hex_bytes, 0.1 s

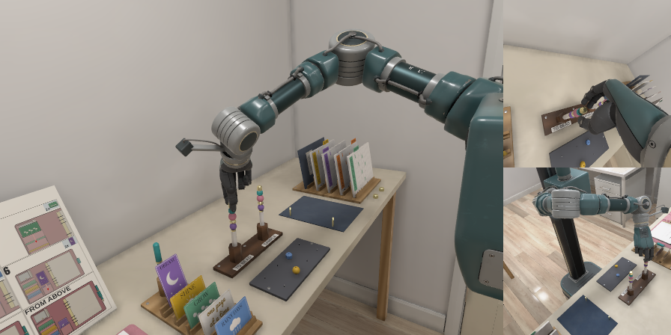R -72 317 692, -1 100 0, -15 0 99, 24, tips 15 27 124, 24 66 125, 6 66 125, -10 40 63, -21 39 57. Base. Camera 480, -3 32 95, 100 8 0

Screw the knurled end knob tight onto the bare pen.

7FC8018017F47F2571BFF8008008008008008008008008008008008007F97FF815800800800
